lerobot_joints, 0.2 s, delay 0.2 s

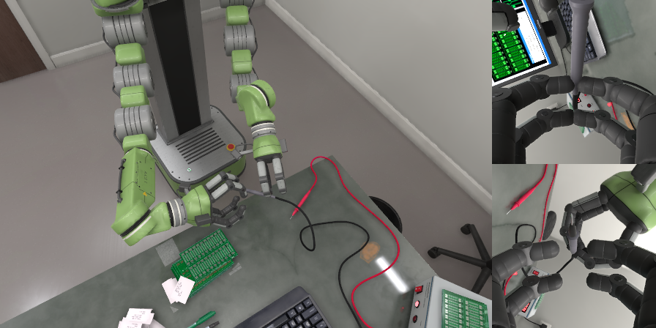R joints 23 59 20 25 126 -129 -53, 709 -201 183, 21 95 -22, -31 28 91, 24, tips 18 -20 131, 18 20 130, -18 20 130, -18 -20 130. L joints -28 49 2 85 152 82 144, 754 -136 180, 84 -35 -41, -25 41 -88, 2, tips 18 10 131, 18 -7 131, -18 -6 130, -18 6 130. Torso joints 456. Camera 991 -416 865, -44 33 -84, 58 82 3
{"right_j1.pos": 22.9, "right_j2.pos": 59.4, "right_j3.pos": 19.9, "right_j4.pos": 25.0, "right_j5.pos": 126.5, "right_j6.pos": -129.0, "right_j7.pos": -53.2, "right_grip.pos": 19, "right_thumb_x.pos": 18.4, "right_thumb_y.pos": -20.2, "right_thumb_z.pos": 130.7, "right_index_x.pos": 18.4, "right_index_y.pos": 19.7, "right_index_z.pos": 130.3, "right_middle_x.pos": -18.4, "right_middle_y.pos": 19.7, "right_middle_z.pos": 130.3, "right_ring_x.pos": -18.4, "right_ring_y.pos": -19.7, "right_ring_z.pos": 130.3, "left_j1.pos": -27.9, "left_j2.pos": 49.0, "left_j3.pos": 1.5, "left_j4.pos": 84.9, "left_j5.pos": 151.5, "left_j6.pos": 82.2, "left_j7.pos": 144.0, "left_grip.pos": 1, "left_thumb_x.pos": 18.4, "left_thumb_y.pos": 10.0, "left_thumb_z.pos": 130.6, "left_index_x.pos": 18.4, "left_index_y.pos": -7.5, "left_index_z.pos": 131.3, "left_middle_x.pos": -18.4, "left_middle_y.pos": -5.8, "left_middle_z.pos": 130.1, "left_ring_x.pos": -18.4, "left_ring_y.pos": 5.8, "left_ring_z.pos": 130.1, "t1.pos": 455.9}

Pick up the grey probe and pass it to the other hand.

{"right_j1.pos": 20.5, "right_j2.pos": 57.7, "right_j3.pos": 20.2, "right_j4.pos": 26.7, "right_j5.pos": 124.0, "right_j6.pos": -125.7, "right_j7.pos": -54.4, "right_grip.pos": 19, "right_thumb_x.pos": 18.4, "right_thumb_y.pos": -20.3, "right_thumb_z.pos": 130.1, "right_index_x.pos": 18.4, "right_index_y.pos": 19.8, "right_index_z.pos": 130.2, "right_middle_x.pos": -18.4, "right_middle_y.pos": 19.8, "right_middle_z.pos": 130.2, "right_ring_x.pos": -18.4, "right_ring_y.pos": -19.8, "right_ring_z.pos": 130.3, "left_j1.pos": -27.9, "left_j2.pos": 49.0, "left_j3.pos": 1.5, "left_j4.pos": 84.9, "left_j5.pos": 151.5, "left_j6.pos": 82.2, "left_j7.pos": 144.0, "left_grip.pos": 0, "left_thumb_x.pos": 18.4, "left_thumb_y.pos": 4.7, "left_thumb_z.pos": 127.8, "left_index_x.pos": 18.4, "left_index_y.pos": 1.6, "left_index_z.pos": 126.4, "left_middle_x.pos": -18.4, "left_middle_y.pos": 2.2, "left_middle_z.pos": 125.7, "left_ring_x.pos": -18.4, "left_ring_y.pos": -2.1, "left_ring_z.pos": 125.7, "t1.pos": 455.9}
